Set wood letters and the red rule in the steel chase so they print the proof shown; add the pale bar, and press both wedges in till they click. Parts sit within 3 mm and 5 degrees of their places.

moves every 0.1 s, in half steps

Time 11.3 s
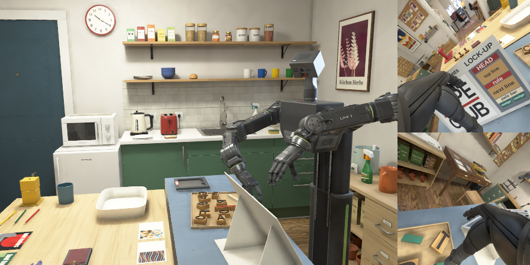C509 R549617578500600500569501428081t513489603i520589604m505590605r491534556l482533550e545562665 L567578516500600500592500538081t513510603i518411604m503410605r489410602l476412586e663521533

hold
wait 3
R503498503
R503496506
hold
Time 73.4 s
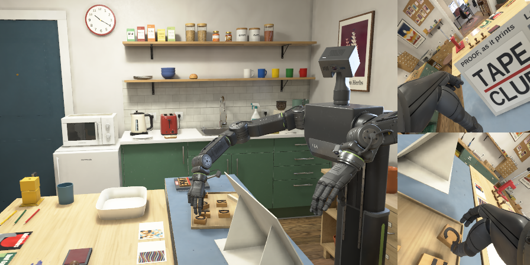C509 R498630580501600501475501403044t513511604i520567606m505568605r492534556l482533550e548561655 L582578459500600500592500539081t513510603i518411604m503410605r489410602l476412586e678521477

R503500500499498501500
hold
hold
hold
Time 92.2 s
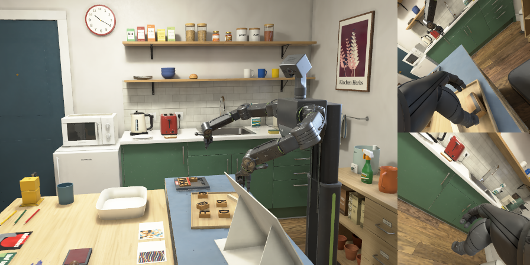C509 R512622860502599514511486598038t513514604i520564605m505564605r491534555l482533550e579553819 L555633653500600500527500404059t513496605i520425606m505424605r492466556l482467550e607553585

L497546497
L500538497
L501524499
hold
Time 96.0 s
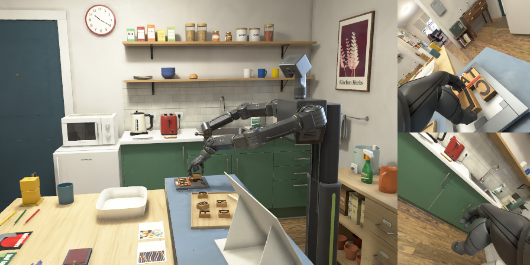C509 R512622860502599514511486598038t513514604i520564605m505564605r491534555l482533550e579552819 L493630709499600500599501514045t513490605i520433605m506433605r491464547l482465543e568569658

hold
L506498497
Lt501478497i499510499
Lt501480497i499509499
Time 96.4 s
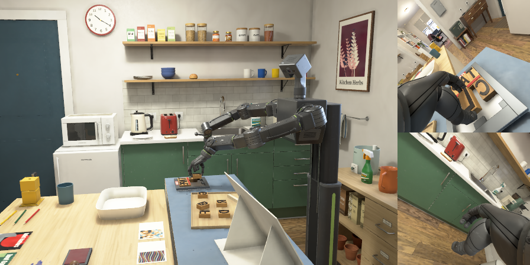C509 R512622860502599514511486598038t513514604i520564605m505564605r491534555l482533550e579552819 L494630710499600500599501514045t513490604i520433605m506433605r491464547l482465543e568569657

Lt501481497m499510498
Lt501483498i499508499m499509498
hold
Lt501479497i499509499m500510498
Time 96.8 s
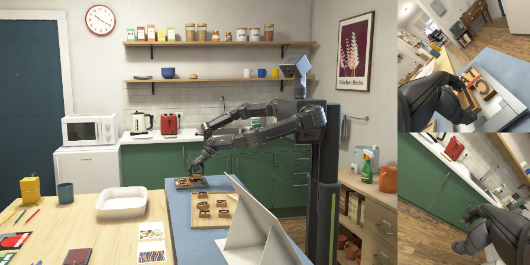C509 R512622860502599514511486598038t513514604i520564605m505564605r491534555l482533550e579552819 L494630710499600500599501514045t513491604i520433605m505433605r491464547l482465543e568569657

L501498499499500499500t501475496i499510499m500511497
L499498501496500499500t501475495i499511499
L497510503494500497500m499512497
L499528504
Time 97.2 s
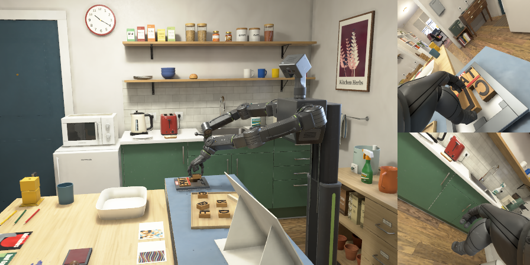C509 R512622860502599514511486598038t513514604i520564605m505564605r491534555l482533550e579552819 L493631710501600498599500514045t513490605i520433605m505433605r491464547l482465543e568568659

L501538501
L501536501t501477496m500512497
L501526504
L501516507
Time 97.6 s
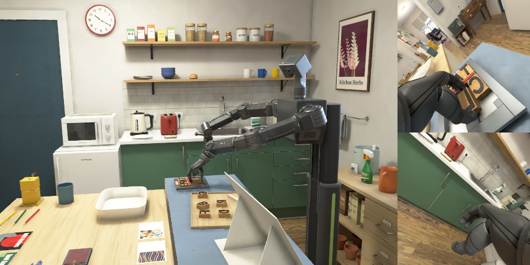C509 R512622860502599514511486598038t513514604i520564605m505564605r491534555l482533550e579552819 L493637711501600497599499514045t513490605i519433606m505433605r491464547l482465543e569571664

L503506509t501480497i500510499m500511498
Lt500481497m500510498
Li500509499
Lt501481497
Lt502480497
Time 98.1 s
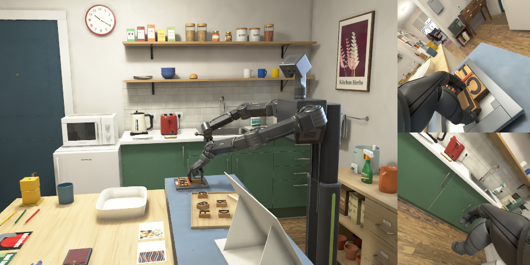C509 R512622860502599514511486598038t513514604i520564605m505564605r491534555l482533550e579552819 L493638712501600497599500514045t512490605i520433605m505433605r491464547l482465543e570572666

Lt502478496i499510498m500511497
Lt501483498i499508499m500508498
L504498499t500494500i500502500m500503500
Lt500501500i500499500m500499500
L507496499t500501500i500499500m500499500
L507494499500500503500t500501500i500498500m500498500
L510488496501500516500t500502500i500497500m500497500
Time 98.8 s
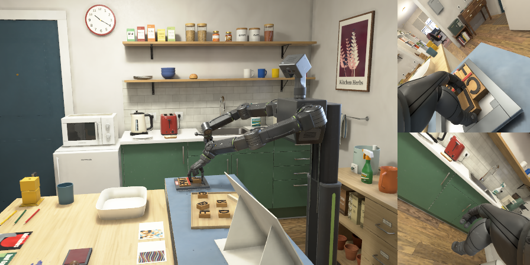C509 R512622860502599514511486598038t513514604i520564605m505564605r491534555l482533550e579552819 L493637712501600497599500514049t512493605i520431605m505431606r491464547l482465543e570572666

L509482495502498531500t501504500i500496500m500496500e502520453
L509484495502498537500e505526456
L503488494501500533500t500501500r500500501l500500502e509528475
L493496496t500499500r500502505l500501503e510520499
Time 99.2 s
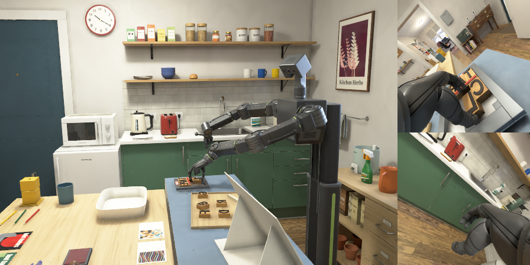C509 R512622860502599514511486598038t513514604i520564605m505564605r491534555l482533550e579552819 L493635711484599497598516514056t512496605i520427605m505427605r491464548l482465543e570575659

L483500497500500511500r500501504l501502505e508514517
L479502498
L480500497t500499500r500500502l500501503
L489500497
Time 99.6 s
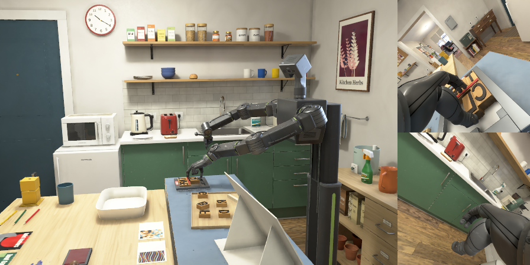C509 R512622860502599514511486598038t513514604i520564605m505564605r491534555l482533550e579552819 L490635711479598497597521514055t512495605i520427605m505427605r491465552l482467548e571576661

Lr500500502
L500498497
Lr500500501l501500501
hold
Lr500501501
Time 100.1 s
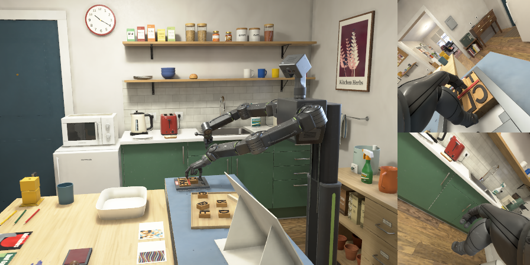C509 R512622860502599514511486598038t513514604i520564605m505564605r491534555l482533550e579552819 L489636711479598497597521514055t512495605i520427605m505427605r492466555l482467550e571576662

hold
Lt500502500i500497500m500497500
L509488497500500494500
L514478497502500490500t500502500
L514466497502500484500r500500501
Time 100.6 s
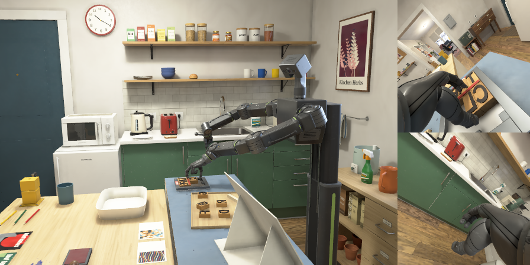C509 R512622860502599514511486598038t513514604i520564605m505564605r491534555l482533550e579552819 L490634711482598497597518515059t512496605i520424605m505425605r492466555l482467550e571576661

L513458493503502483500
L519454471502514484500
L528454440502528490500
L544462399500546494500e508484337
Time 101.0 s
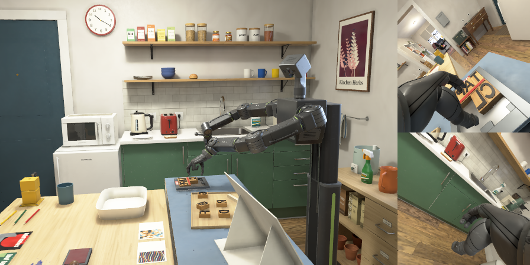C509 R512622860502599514511486598038t513514604i520564605m505564605r491534555l482533550e579552819 L493627706489599499599511506060t512497605i520424605m505424605r492466556l482467550e569573652

L559472368500558494500e528480310
L569480353499568496500e548472304
L574484346500570494500e562460316
L574488346500572494500
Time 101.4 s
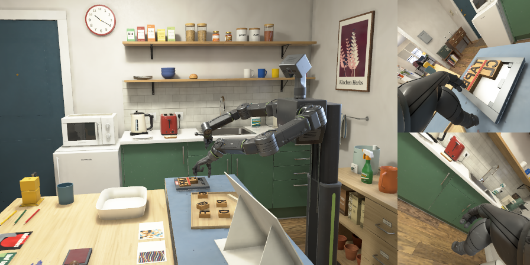C509 R512622860502599514511486598038t513514604i520564605m505564605r491534555l482533550e579552819 L503624683492600502595508470060t512497605i520424605m505424605r492466556l482467550e575569621

L572490347499572493500
L572492347499572496500
L571494346499572496500
L570500344499570496500
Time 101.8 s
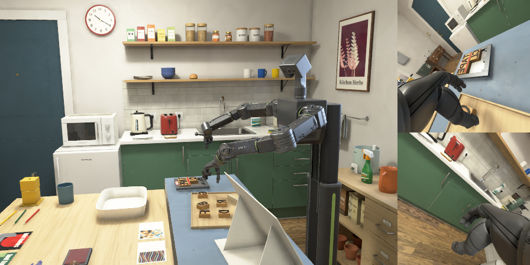C509 R512622860502599514511486598038t513514604i520564605m505564605r491534555l482533550e579552819 L515623659495600502576505435060t512497605i520424605m505424605r492466556l482467550e589561600

L568504346499570496500
L570508347499570496500
L570510347500572497500
L571514349500572497500
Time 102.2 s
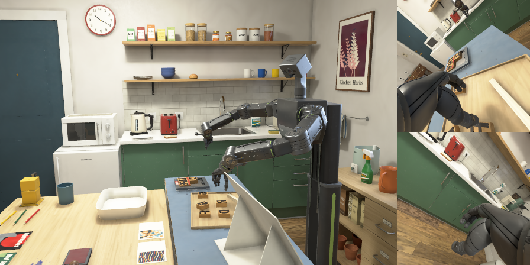C509 R512622860502599514511486598038t513514604i520564605m505564605r491534555l482533550e578552819 L526624635498600502546503411060t512497605i520424605m505424605r492466556l482467550e601561590

L572518347499574499500
L572522347497572497500e516504493
L571524351496570499500
L563522367497562497500e487490504
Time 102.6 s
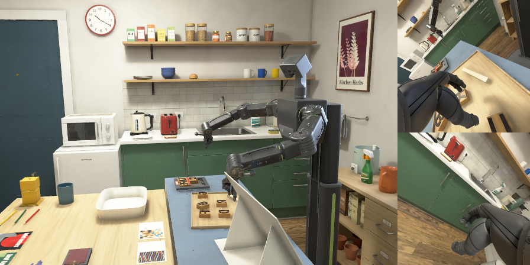C509 R512622860502599514511486598038t513514604i520564605m505564605r491534555l482533550e578552819 L537628611499600501507501400060t512497605i520424605m505424605r492466556l482467550e606562587

L553518391497552497500e483492508
L535510427499534499500e481490507
L521504461497518500500
hold
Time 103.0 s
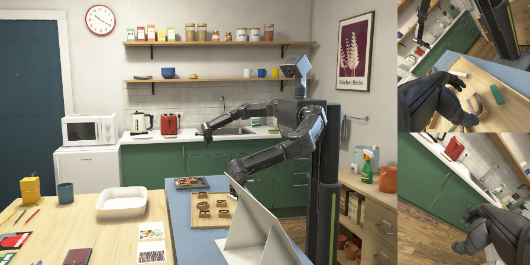C509 R512622860502599514511486598038t513514604i520564605m505564605r491534555l482533550e578552819 L542630599499600501489501401060t512497605i520424605m505424605r492466556l482467550e605560588

hold
hold
L501500499
hold
hold
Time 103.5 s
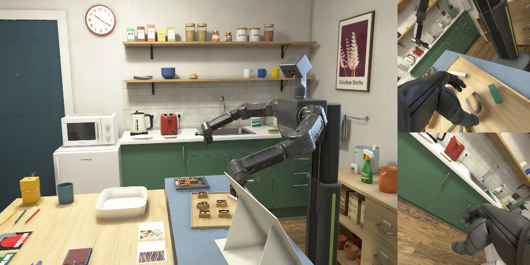C509 R512622860502599514511486598038t513514604i520564605m505564605r491534555l482533550e578552819 L542630599500600500488500401060t512497605i520424605m505424605r492466556l482467550e604560588

L501520501
L499538501500502500500e473512518
L499550501
L499546501
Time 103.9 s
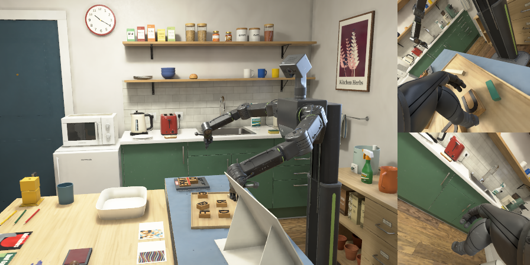C509 R512622860502599514511486598038t513514604i520564605m505564605r491534555l482533550e578552819 L542636599500600500487500401060t512497605i520424605m505424605r492466556l482467550e602562590

L501530501
hold
L503504500500500500500
hold
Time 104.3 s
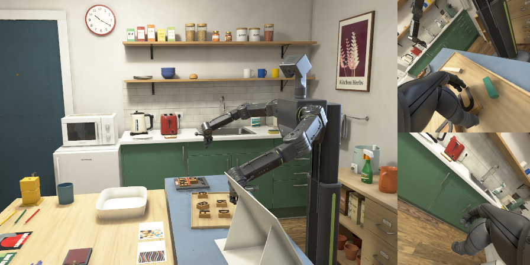C509 R512622860502599514511486598038t513514604i520564605m505564605r491534555l482533550e578552819 L542638599500600500487500401060t512497605i520424605m505424605r492466556l482467550e601564591

hold
hold
Lt500495500i500505500m500505500
L503500500t500490500i500510500
Lt500496500i500504500m500505500
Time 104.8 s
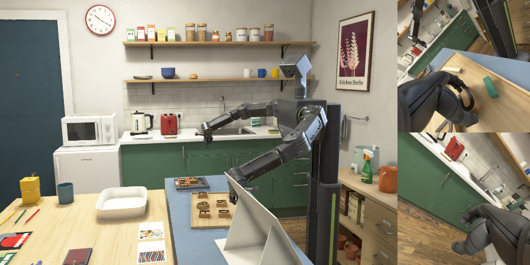C509 R512622860502599514511486598038t513514604i520564605m505564605r491534555l482533550e578552819 L541639599500600500487500401052t513493605i520429605m505428606r492466556l482467550e600564591

Lt500497500i500505500m500505500
Lt500501500i501500500m500502500
L501498499t501492499i500504499m500503499r500500499
L501492499t501482497i499507499m500506498r500500497l500500498
L503482500t502476496i499511499m500510498
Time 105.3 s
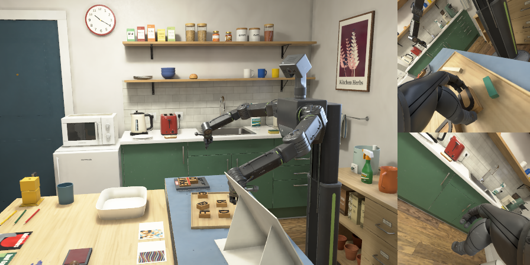C509 R512622860502599514511486598038t513514604i520564605m505564605r491534555l482533550e578552819 L541639599500600500487500401046t513490604i520431605m505431605r492466555l482467549e600564591

L503462500t501478496m500510498l501500498
L501446504500498500500t501477496i499514499m500513498r500500498l501499498
L490440529500484500500i499514498r500500498
L475446560500468500500r500500498l500500498
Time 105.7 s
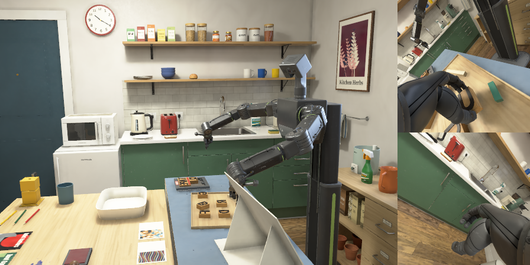C509 R512622860502599514511486598038t513514604i520564605m505564605r491534555l482533550e578552819 L541632600500600500489500401045t512489605i520432605m505432605r492466552l483467547e603560589

L457458600500450500500e507476490
L445468628500436500500t502476495i499512498m500511497r500500498l500500498e494480497
L438476646501426501500e489482503
L435480654501420501500e473484512
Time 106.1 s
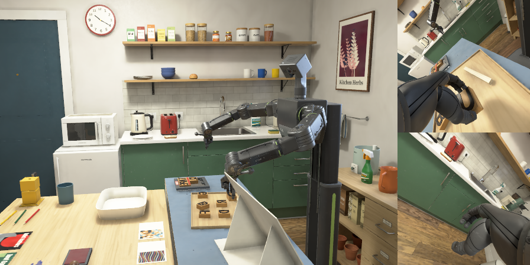C509 R512622860502599514511486598038t513514604i520564605m505564605r491534555l482533550e578552819 L533626618501600498521498402045t512490605i520433605m505432605r492466550l482467545e603556588

L433484656503420503500r500499498l500499499e456480523
L432488657503420503500e434470538
L432492657503420503500
L433496658503420503500e408470572
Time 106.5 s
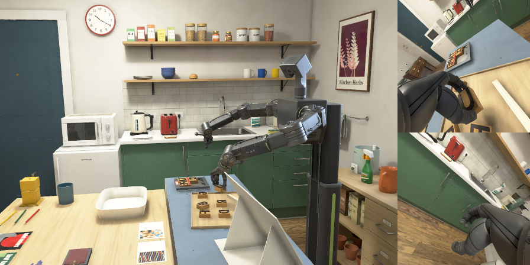C509 R512622860502599514511486598038t513514604i520564605m505564605r491534555l482533550e578552819 L521624642502600498561498421045t513489605i520432605m505432605r492466548l482466544e595552593

L433500658503420503500e406494587
L433506658503422506500t502477496r500499499l500499499e406520604
L430510658503420506500
L429514657501420507500
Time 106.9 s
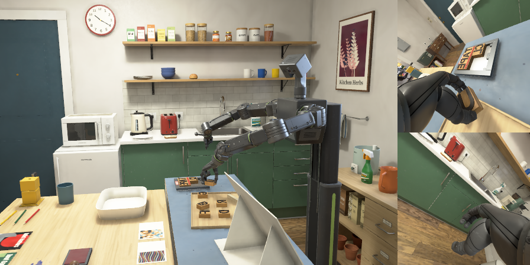C509 R512622860502599514511486598038t513514604i520564605m505564605r491534555l482533550e578552819 L510626668502600499589498454045t513490605i520433605m505432605r492465547l482465543e580553608

L429518657500418506500t502478496i499511499m500510498r499499499
L432522654500420506500t502479496i499510499m500509498e433552690
L441520637499428504500
L454516614499440504500t502478496i499511499m499510498
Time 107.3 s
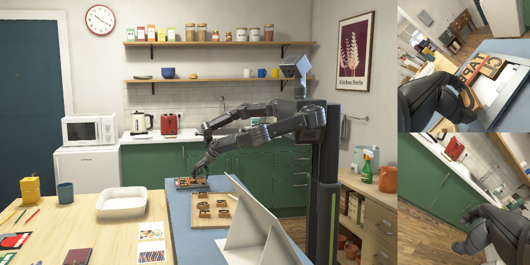C509 R512622860502599514511486598038t513514604i520564605m505564605r491534555l482533550e579552819 L498629692502600500600498496045t513490605i520432605m506432605r491464547l482465543e568561635

L473510573500460503500t501476495i499512498
Lm500511497
L498502510500492503500
Lt502476495
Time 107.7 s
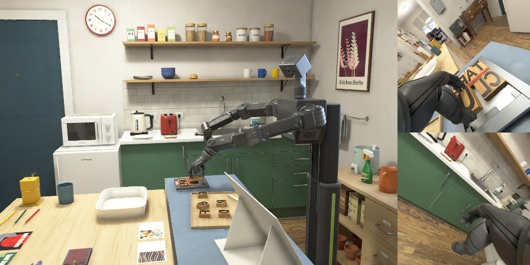C509 R512622860502599514511486598038t513514604i520564605m505564605r491534555l482533550e579552819 L495630701501600500599499514045t513489605i520432605m505432605r491464547l482465543e566564649

L503500500
hold
L503508500
L500526497501498501500
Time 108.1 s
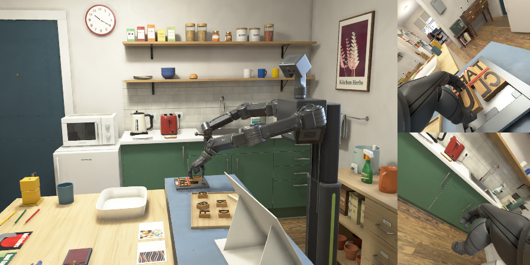C509 R512622860502599514511486598038t513514604i520564605m505564605r491534555l482533550e579552819 L494631702500600500599500514045t513489605i520432605m506432605r491464547l482465543e566564650

L500538497t502477496
L500538500501496501500
L501528504
L501514510t501478496i499511499m499510498e507522524
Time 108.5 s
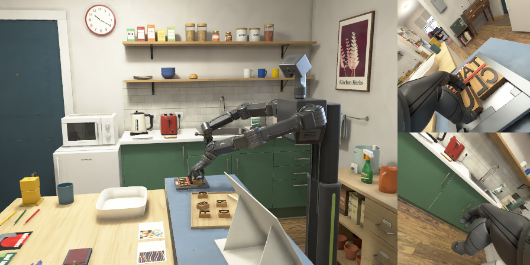C509 R512622860502599514511486598038t513514604i520564605m505564605r491534555l482533550e579552819 L494637702500600501599500515045t513490605i520433605m506432605r491464547l482465543e567568653

L503506509500500500500
hold
L501500501
Lt502477495i499512498
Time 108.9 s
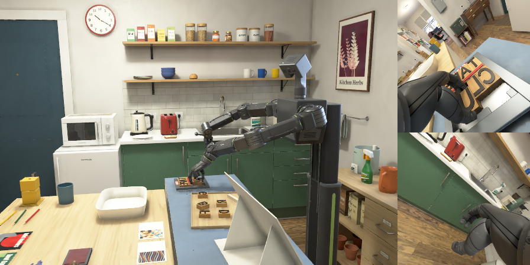C509 R512622860502599514511486598038t513514604i520564605m505564605r491534555l482533550e579552819 L494638703500600501599500516045t513490605i520432605m505432605r491464547l482465543e568569654

hold
hold
L504500499t501488499i499506500m500505499
Lt500499500i500499500m500499500e504510501
L507498499t500501500i500499500
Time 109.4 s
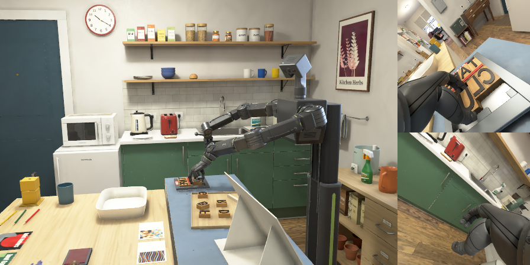C509 R512622860502599514511486598038t513514604i520564605m505564605r491534555l482533550e578552819 L494638703500600501599500516047t513491605i520431605m504432605r491464547l482465543e568570654

L507496499501500501500t500501500i500498500m500498500
L507488499498500516500t500501500i500498500m500498500e505512485
L509482497494502528500t500502500i500497500m500497500e505510476
L509484497492502535500t500503500i500497500m500497500
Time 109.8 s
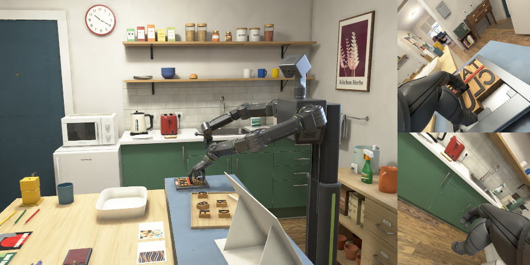C509 R512622860502599514511486598038t513514604i520564605m505564605r491534555l482533550e579552819 L494636703491600499598509515052t512493604i520429605m504429605r491464547l482465543e569571651

L503490497494502531500r500501502l500501502
L492496497497500520500r500501503l500501503
L482500495t501500500m501500500r500502506l501502505
L477502497t500499500
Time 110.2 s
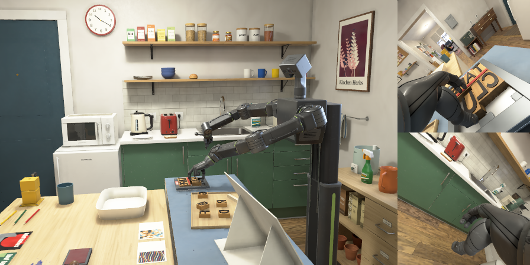C509 R512622860502599514511486598038t513514604i520564605m505564605r491534555l482533550e579552819 L492635703480598497597520514055t513495604i520427605m505427605r491466551l482467547e569573650

L479502498l501501503
L486500497r500500502
Ll500500501
hold
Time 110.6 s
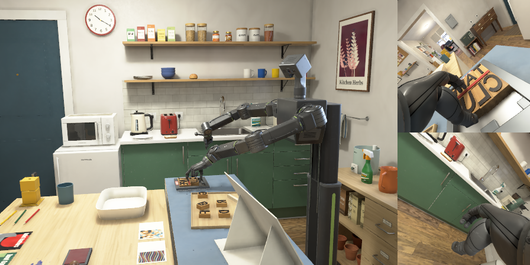C509 R512622860502599514511486598038t513514604i520564605m505564605r491534555l482533550e579552819 L490636703480598497597520515055t513494604i520427605m505427605r491466554l482467549e569573653

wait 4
L501498499
hold
hold
hold
L507488499501500496500t500503500i500497500m500497500r500500501
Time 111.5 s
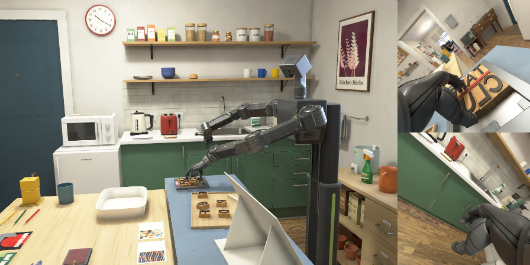C509 R512622860502599514511486598038t513514604i520564605m505564605r491534555l482533550e579552819 L490636703480598497597520515055t512495604i520427605m505427605r491466554l482467549e569573653

L513478499503500492500l500500501
L514464497503500486500
L511456492503500483500r500500501
L509452466502494484500
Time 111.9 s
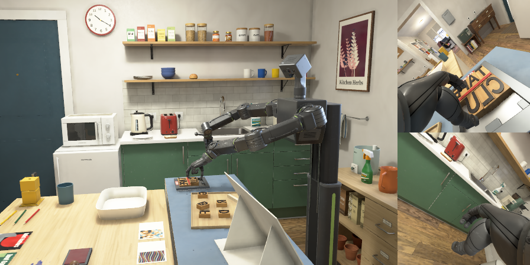C509 R512622860502599514511486598038t513514604i520564605m505564605r491534555l482533550e579552819 L491631702487599498598513515060t512497604i520424605m505425605r491466555l482467550e568570651

L511452434502488490500l501500500
L513460393502480493500
L517468362502476493500
L519478341502472493500e523484389
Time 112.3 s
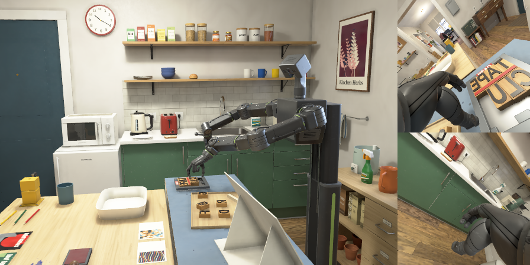C509 R512622860502599514511486598038t513514604i520564605m505564605r491534555l482533550e579552819 L493624686492600498596509525061t512498604i520424605m505425605r491466555l482467550e569567638

L520486333502470493500e529488394
L520494333502470493500e536486399
L520500333502470493500e539488407
L520508333502470493500
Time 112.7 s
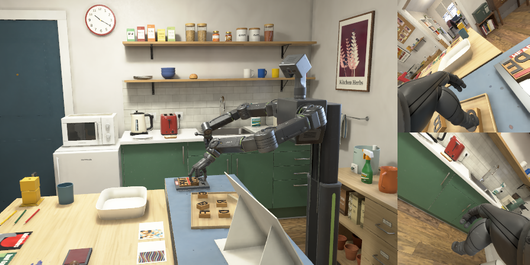C509 R512622860502599514511486598038t513514604i520564605m505564605r491534555l482533550e579552819 L496624659495600498591505541061t512498604i520424605m505425605r491466555l482467550e574565621

L520514333503470494500
L520520333503470494500
L520524336501470496500e544500441
L519526352501474496500e536500454
